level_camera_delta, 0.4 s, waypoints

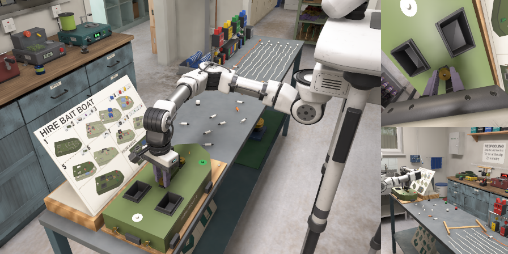R -101 688 749, 1 100 0, -76 1 65, 27. Base. Camera 790, -1 55 84, 100 2 0

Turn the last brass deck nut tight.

R498500501500536500515 B500500500
